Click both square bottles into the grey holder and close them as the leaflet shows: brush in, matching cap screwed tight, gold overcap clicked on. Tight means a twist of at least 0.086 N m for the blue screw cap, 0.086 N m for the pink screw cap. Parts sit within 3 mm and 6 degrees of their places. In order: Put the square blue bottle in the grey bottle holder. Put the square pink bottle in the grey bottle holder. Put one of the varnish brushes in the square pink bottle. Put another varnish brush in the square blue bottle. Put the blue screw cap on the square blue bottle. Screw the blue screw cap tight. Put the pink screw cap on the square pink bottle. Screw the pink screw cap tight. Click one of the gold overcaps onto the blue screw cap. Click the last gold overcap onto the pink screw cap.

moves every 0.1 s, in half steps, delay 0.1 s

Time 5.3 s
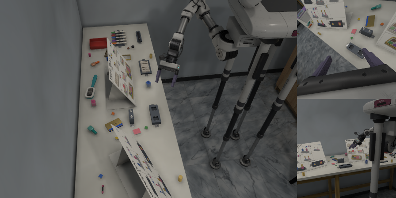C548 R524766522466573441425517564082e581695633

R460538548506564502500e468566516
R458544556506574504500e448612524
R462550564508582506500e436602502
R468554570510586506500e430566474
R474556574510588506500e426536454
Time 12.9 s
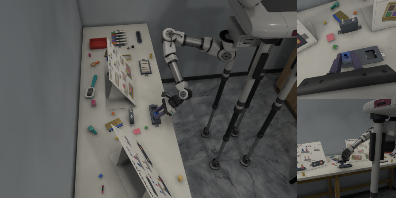C548 R513808496428568490486500599030e534722577

R500512500
hold
hold
hold
R500500500
R500506500
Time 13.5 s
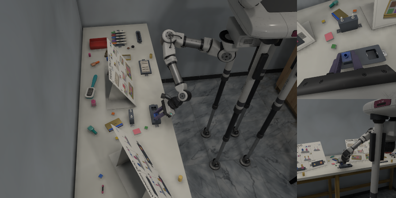C548 R513809496428569491487500599030e533724576

R500510500
R500512500
R500510500
R500510500
R500514500
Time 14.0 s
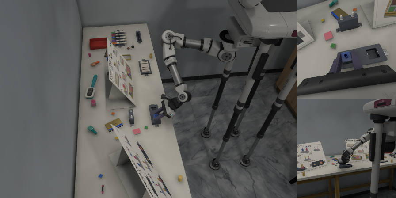C548 R513811496427568491487500599030e533725576

R500518500
R500524500
R500526500
R498502500500500498500
hold
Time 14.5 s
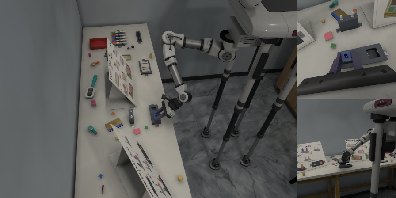C548 R513811496427567491487500599030e533726576

R500502500
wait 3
R500500500
R500498500
R500496500
hold
hold
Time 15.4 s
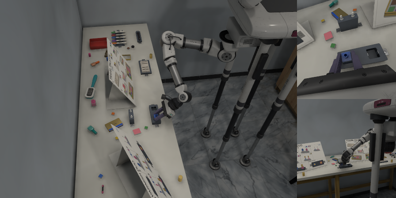C548 R513811496427568491487500599030e533726576

R500500500500500500500
hold
hold
hold
R500500500500500500514
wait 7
R510482502500500498500
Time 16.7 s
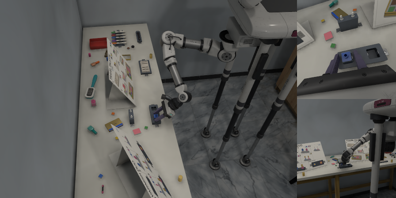C548 R513811496427568491487500599044e533726576

R518462502500500498514
R522450504
R516450504
R492446500500498500500e512454514
R464440498e516448520
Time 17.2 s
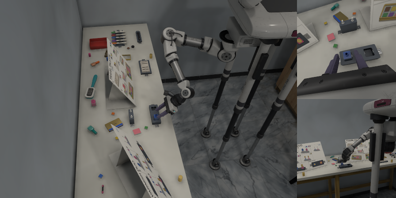C548 R516800497428568490487500599058e535718579

R432432496500498498500
R412428494500498498500
R398426491500496498500e510496540
R396428489500496498500e506504532
R394430491500496498500
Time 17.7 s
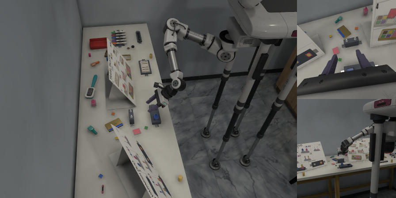C548 R497783495429570489485500599058e538712587

R392430491500496500500
R392430491500496498500
R394430491500496498500
R394428491
R396426491500496500500
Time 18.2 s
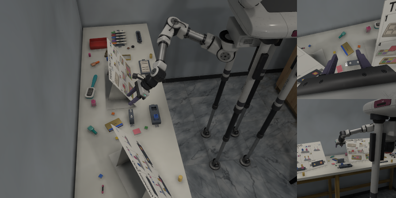C548 R470766493431571487481500598058e539709585

R396426489500496500500
R396428491500496500500
R404436491500496500500
R418444494
R438458494500498500500
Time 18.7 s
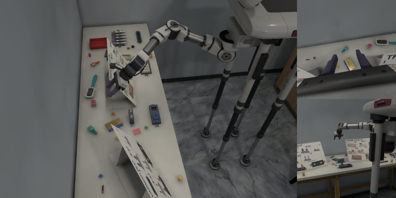C548 R444748491432572485478500598058e536710573

R458472496
R478486498
hold
hold
hold
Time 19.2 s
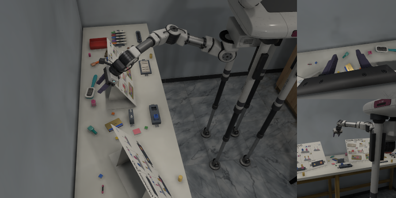C548 R437743491433572484477500597058e536711567

hold
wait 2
R510500520500508500500
R522498542500518500500
R536496574500528502500
R546496594500536502500e516478572
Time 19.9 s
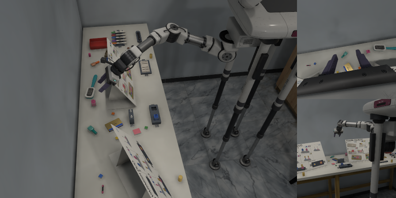C548 R440742496431572490485500599058e537707574

R553500612502544502500e514500580
R557500618500546500500e516504578
R557500614500546500500e516508570
R551498602502542502500e514510556
R540500576502532502500
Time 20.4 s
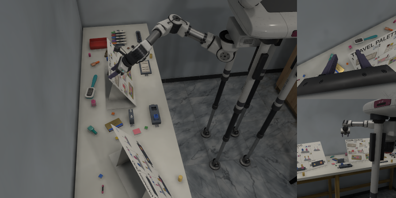C548 R454742524431571516522501597058e541708593

R526502552502522500500
R514500528
R506500510
R502500502500502500500
R500500498
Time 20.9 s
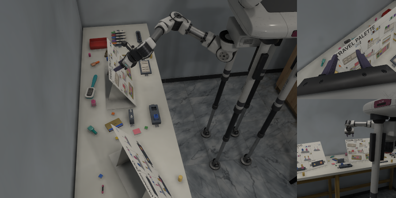C548 R459742534433570525535500594058e543707597

hold
hold
hold
B500501500
B502504500
B504508500
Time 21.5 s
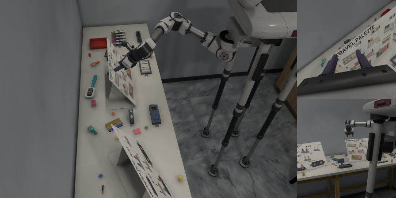C548 R458742533433570525536500593058e543707596

B507513500
B509518500
B511522500
B512526500
B514529500
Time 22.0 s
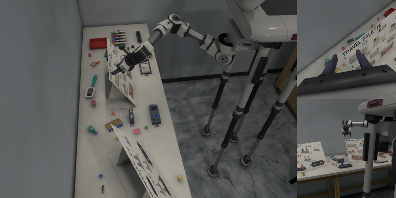C548 R455742523433570525535500593058e539707586

B516533500
B518536501
B519539501
B520541500
B521543500
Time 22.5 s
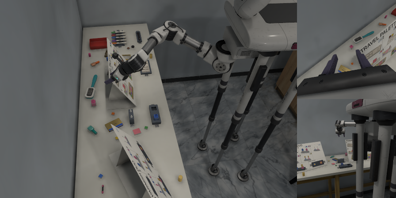C548 R447742504433570525535500594058e531707567

B521545500
B522546500
R500500500 B523546500
B523546500
B523547501
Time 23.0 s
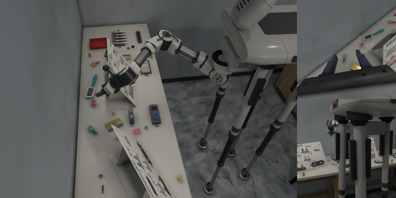C548 R438742480433570525535500594058e522707543

B522546500
B522545500
B521543500
B520541501
B519539501
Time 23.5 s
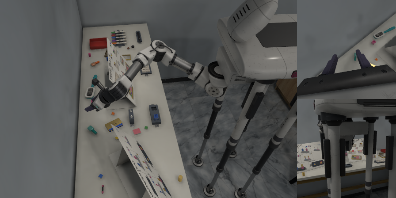C548 R428742456433570525535500594058e513707519

B518536500
B516533500
B514530500
B512526500
B511522500
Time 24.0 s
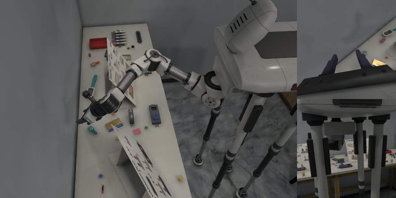C548 R422742437433570525535500594058e506707502

B509517500
B506513500
B504509500
hold
hold
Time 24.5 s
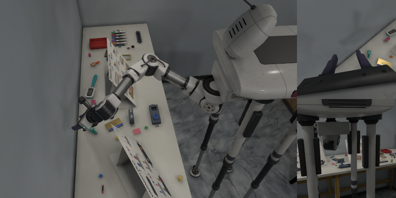C548 R420742432433570525535500594058e504707495

hold
hold
hold
hold
hold
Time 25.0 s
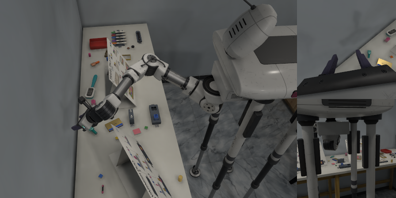C548 R420742432433570525535500594058e504707496

R498512516500504500500
R496526536500510500500
R493542560500518500500
R491552578500524502500
R491562592502528502500
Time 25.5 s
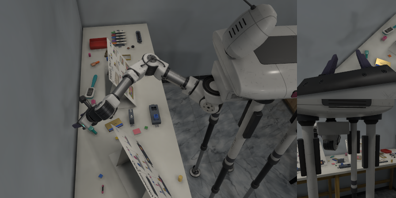C548 R418749443436569533545500589058e505710500

R491568600502530500500
R493572604500532500500
R493572608500534502500
R495572606502534502500
R495570606502534502500
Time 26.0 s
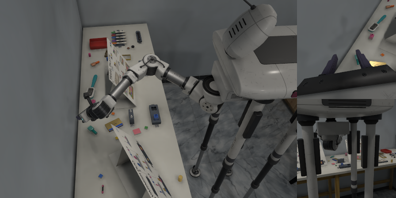C548 R416769472448568552571500571058e506719508

R497570606502534502500
R497570608504534502500
R497570606504534502500
R497570604504534502500
R499570604504534502500
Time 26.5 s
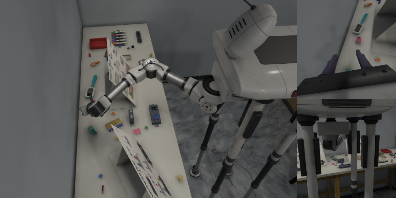C548 R416785497463566565587500549058e507729513

R501568602504534502500
R501560594504532502500
R499552580504526502500
R499540558504520502500
R500526540504514502500
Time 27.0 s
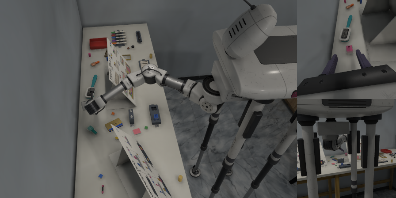C548 R416801520481563575597500524058e506739512

R500512520
R500504508500502500500
hold
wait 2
R500500498
hold
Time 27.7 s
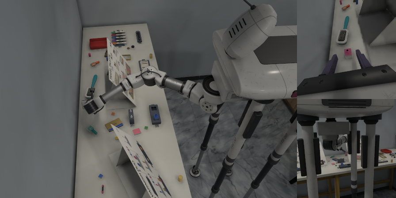C548 R416802521483563576598500522058e506740511

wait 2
R498516512
R498532522500502500486
R498544532
R494542532500502500500
R496536530
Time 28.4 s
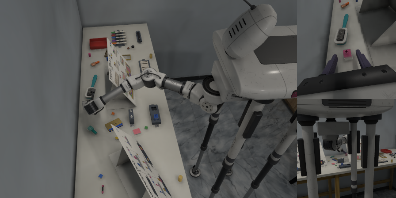C548 R415809527484563576598500521055e506745511

R496526522
R498514514
hold
hold
R500500500500500500460
R500500500500500500460
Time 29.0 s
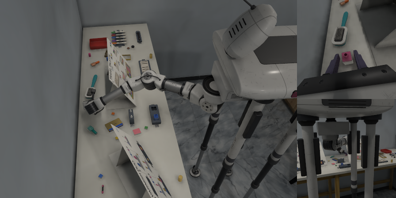C548 R415813530484563576598500520044e506747511

R500500500500500500460
hold
hold
R500500500500500500469
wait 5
R500482500
R500464496
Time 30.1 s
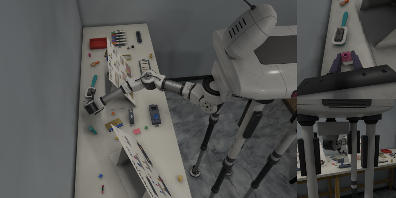C548 R415813530484563576598500521030e506747511

R504448482500492500500
R510442460500484500500
R519430438500474500500
R527424422500468500500
R537422412500464500500
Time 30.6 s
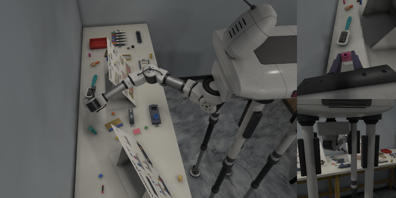C548 R417798521474563573594500534030e511735519

R543424408500464498500
R551426408500464498500
R559430409500464498500
R569436413498464500500
R575440417498466500500
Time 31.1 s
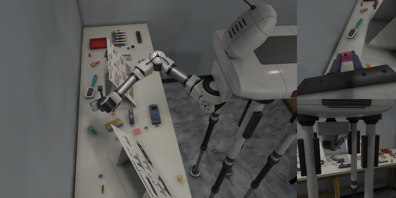C548 R430779497452563561578500562030e519720526

R587448423500468500500
R595456431500472498500e538454518
R595468445500478498500
R586476461500484498500
R568486475500488500500
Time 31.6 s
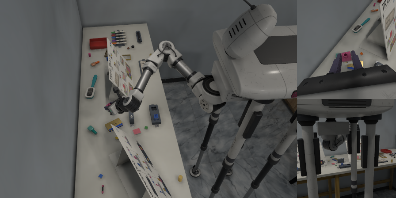C548 R452768480438563547561500579030e529710531

R548494484
R526498492
hold
hold
hold
